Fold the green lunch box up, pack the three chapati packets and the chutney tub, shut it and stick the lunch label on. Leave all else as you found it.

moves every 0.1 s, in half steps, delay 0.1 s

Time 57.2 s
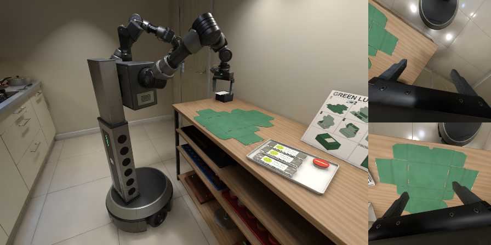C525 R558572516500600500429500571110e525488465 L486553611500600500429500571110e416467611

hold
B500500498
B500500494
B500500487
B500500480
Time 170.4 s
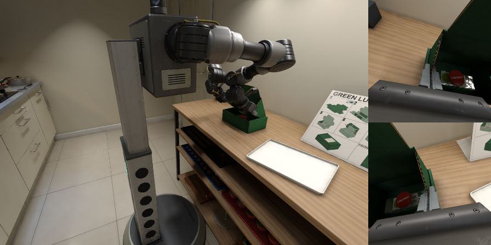C525 R603596487570563534543501410002e595514436 L580596535570563535546499411002e537511556

hold
R500500500
hold
hold
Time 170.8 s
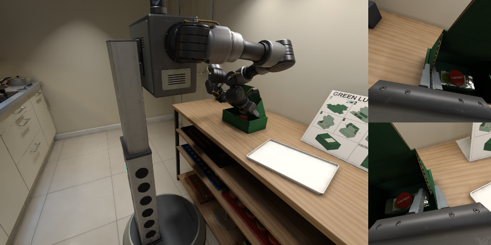C525 R603596487570563534542501409026e595514436 L580596535569563535546500411002e537511556

R498498498
R492492495e493490517
R479484494e485472541
R465472489500498500500e459424593
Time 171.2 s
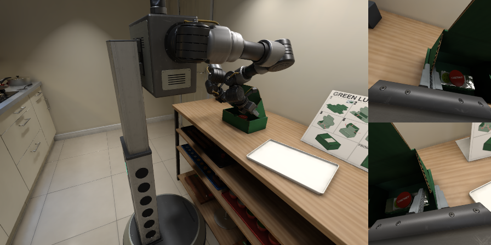C525 R602596487570563534542501409026e594513437 L580596535570563535546500411002e537511556

R458460479498496500540e435390621
R476460456486484501500e465388561
R499464436472470502500e526410448
R519468430468460504500e571426358
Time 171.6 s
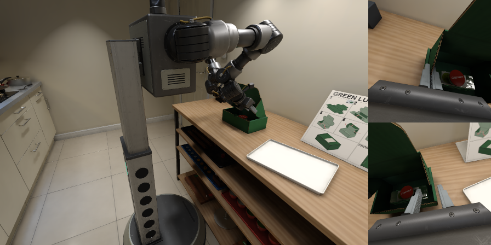C525 R596589481567565535549497413047e586496453 L579596536570562535545499411002e537511556

R528464442470458504500e574436318
R529458458472460504500e557450309
R535446481468456504500e540466312
R542434503464450505500e521470334
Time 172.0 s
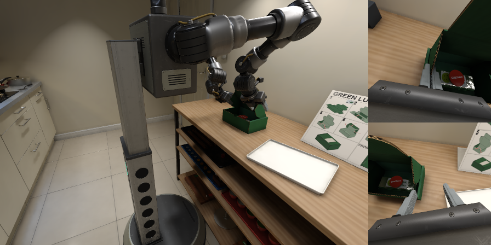C525 R601582470556574537570482431066e598484424 L580596535569563536546500411002e537511556

R553428514464444505500e503458377
R556428520464444507500e489444435
R554434530464446507500
R553438540462448505500
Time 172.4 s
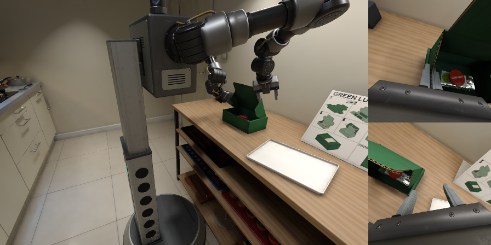C525 R611569473540585535590471466066e600476400 L580596535569563535546500411002e537511556

R550442550462446505500
R544448555462446505500
R525460566462446505500
R498474574462448503500
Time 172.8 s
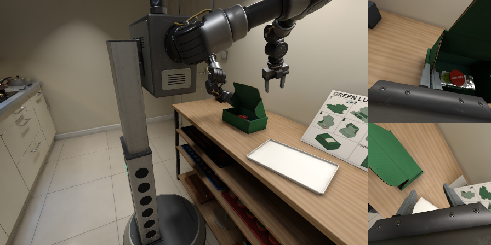C525 R621558482526593524595471508066e596466408 L580596535570563535545500411002e537511556

R470490579466454503500
R452500578472462502500
R444508577482476501500
R443510573
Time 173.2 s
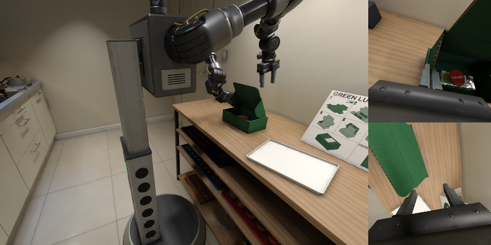C525 R615556497519598510589479541066e589463432 L580596535570563535545500411002e537511556

R445518540498498500500
R448526506498500502500
R456534481498500504500e506506496
R462538479498500506500
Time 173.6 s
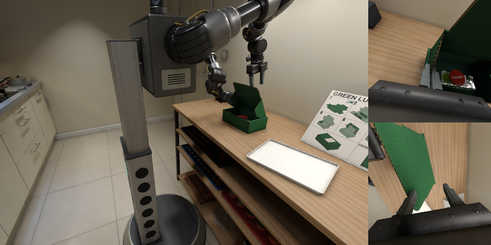C525 R605560504518598508588481544066e584465443 L580596535570562535545500411002e537511556

R469546482498500506500
R475554486496500504500
R483560491496500504500
R492560495498500504500
